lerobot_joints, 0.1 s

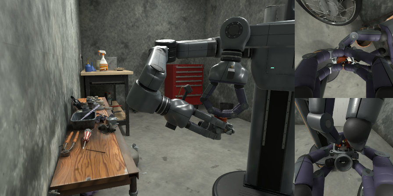R joints 85 59 -99 81 151 -97 -23, 527 -234 120, -55 71 -44, 77 64 8, 53, tips 22 -36 175, 22 36 175, -22 11 174, -22 -16 174. L joints 88 6 -88 98 83 -87 -169, 531 -212 162, 9 -8 -99, 16 -98 10, 0, tips 22 8 155, 22 -8 155, -22 -11 156, -22 9 156. Torso joints 484. Camera 1171 -130 337, -86 -47 -18, -48 88 0
{"right_j1.pos": 85.2, "right_j2.pos": 58.5, "right_j3.pos": -98.9, "right_j4.pos": 81.2, "right_j5.pos": 150.7, "right_j6.pos": -97.0, "right_j7.pos": -23.4, "right_grip.pos": 35, "right_thumb_x.pos": 22.5, "right_thumb_y.pos": -36.2, "right_thumb_z.pos": 175.4, "right_index_x.pos": 22.1, "right_index_y.pos": 35.7, "right_index_z.pos": 174.6, "right_middle_x.pos": -22.1, "right_middle_y.pos": 11.1, "right_middle_z.pos": 174.2, "right_ring_x.pos": -22.1, "right_ring_y.pos": -16.4, "right_ring_z.pos": 173.5, "left_j1.pos": 88.3, "left_j2.pos": 5.9, "left_j3.pos": -88.1, "left_j4.pos": 98.0, "left_j5.pos": 83.4, "left_j6.pos": -87.3, "left_j7.pos": -168.5, "left_grip.pos": 0, "left_thumb_x.pos": 22.4, "left_thumb_y.pos": 8.1, "left_thumb_z.pos": 154.7, "left_index_x.pos": 22.1, "left_index_y.pos": -7.7, "left_index_z.pos": 154.7, "left_middle_x.pos": -22.1, "left_middle_y.pos": -11.4, "left_middle_z.pos": 155.9, "left_ring_x.pos": -22.1, "left_ring_y.pos": 9.3, "left_ring_z.pos": 155.9, "t1.pos": 484.4}

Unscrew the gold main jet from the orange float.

{"right_j1.pos": 85.2, "right_j2.pos": 58.6, "right_j3.pos": -98.9, "right_j4.pos": 81.2, "right_j5.pos": 150.8, "right_j6.pos": -97.1, "right_j7.pos": -23.3, "right_grip.pos": 25, "right_thumb_x.pos": 21.4, "right_thumb_y.pos": -11.5, "right_thumb_z.pos": 167.6, "right_index_x.pos": 28.1, "right_index_y.pos": 3.7, "right_index_z.pos": 163.6, "right_middle_x.pos": -16.1, "right_middle_y.pos": -1.9, "right_middle_z.pos": 169.1, "right_ring_x.pos": -21.1, "right_ring_y.pos": -9.4, "right_ring_z.pos": 171.6, "left_j1.pos": 88.3, "left_j2.pos": 5.9, "left_j3.pos": -88.1, "left_j4.pos": 98.1, "left_j5.pos": 83.3, "left_j6.pos": -87.2, "left_j7.pos": -168.5, "left_grip.pos": 0, "left_thumb_x.pos": 22.4, "left_thumb_y.pos": 8.9, "left_thumb_z.pos": 154.7, "left_index_x.pos": 22.1, "left_index_y.pos": -7.6, "left_index_z.pos": 153.6, "left_middle_x.pos": -22.1, "left_middle_y.pos": -7.3, "left_middle_z.pos": 154.0, "left_ring_x.pos": -22.1, "left_ring_y.pos": 6.4, "left_ring_z.pos": 154.0, "t1.pos": 484.5}
